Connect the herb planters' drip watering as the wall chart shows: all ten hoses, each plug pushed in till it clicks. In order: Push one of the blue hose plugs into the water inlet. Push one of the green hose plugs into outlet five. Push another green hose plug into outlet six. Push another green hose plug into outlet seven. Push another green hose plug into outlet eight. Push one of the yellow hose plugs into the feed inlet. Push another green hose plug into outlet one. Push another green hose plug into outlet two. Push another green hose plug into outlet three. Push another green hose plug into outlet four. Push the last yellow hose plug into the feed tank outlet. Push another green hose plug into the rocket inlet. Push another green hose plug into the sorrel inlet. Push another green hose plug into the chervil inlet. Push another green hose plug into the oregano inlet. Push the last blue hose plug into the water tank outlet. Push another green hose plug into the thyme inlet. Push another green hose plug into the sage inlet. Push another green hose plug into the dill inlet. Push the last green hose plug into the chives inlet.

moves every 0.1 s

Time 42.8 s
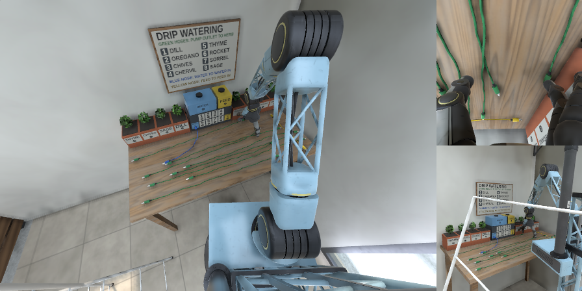C554 R558692431514598515457492590148t500413676i530624657m500584678r470623658e547536346 E498554

hold
R498501502r500503498
Rr500504497
R498501502
Rr500504497
R498501503
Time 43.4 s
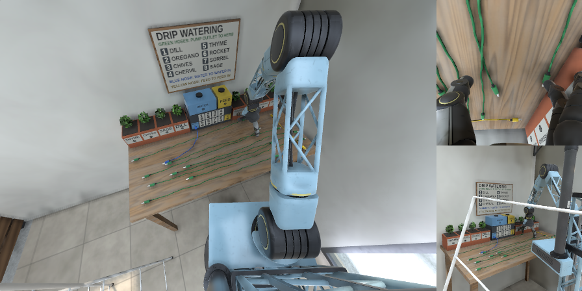C554 R557692432514598516457492590148t500413676i530624657m500584678r470621660e547536346 E498554

hold
R498501503r500507493
R498501503
R497501503r500509492
R497501503r500509491
R497502504r500510490
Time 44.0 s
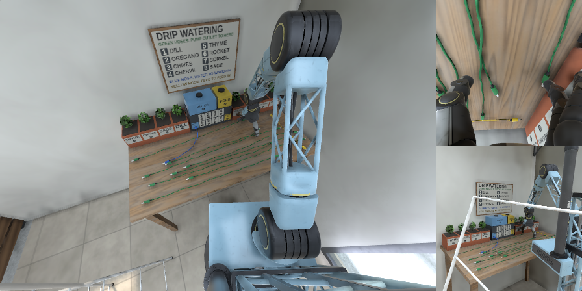C554 R557692432514598516457491590148t500413676i530624657m500584678r470620661e546536346 E498554

R497502504r500509491
Rr500511489
R497501505i500501499r500512489
R496502505r500513489
hold
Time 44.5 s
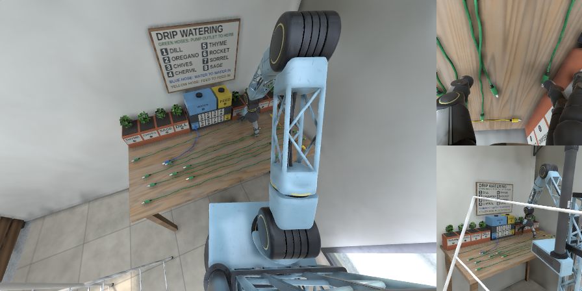C554 R557692432514598517458491590148t500413676i530623658m500584678r470620661e546536347 E498554

R496502506r500513488
Rr500512488
R495501507r500512489
Rr500513487
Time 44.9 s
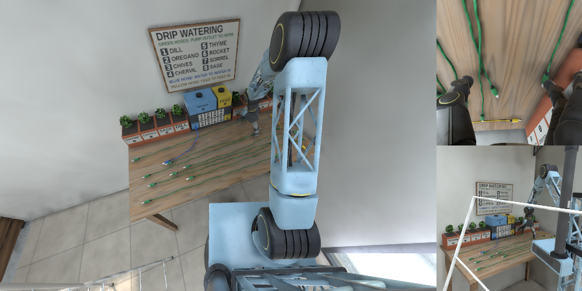C554 R556692432514598517458490590148t500413676i530623658m500584678r470619662e546536347 E498554

R495502507i500502499r500514486
R495503507i500504497r500516484
hold
R495503508i500505495r500517484
